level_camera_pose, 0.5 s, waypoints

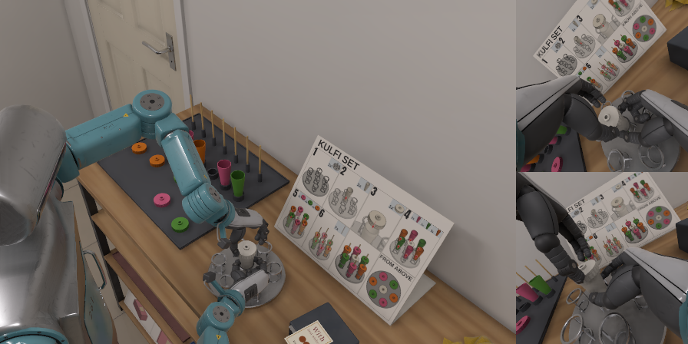R -21 1014 786, -18 34 92, 98 1 19, 16, tips 15 25 124, 16 68 125, 6 45 62. L -18 956 792, 1 100 -1, -82 0 -57, 55, tips 15 -12 125, 21 -81 125, 4 -82 125. Base. Camera 1083, 0 67 74, 100 -1 0
R495753446482534592598501519016t500500500i500500500m500500500 L495739448501600499418500443055t500500500i500500500m500500500 B500500500

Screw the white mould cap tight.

R495754446482534592598500519001t500523493i503478493m500500501 L495741448500600500457500410041t500493500i500508500m500508500
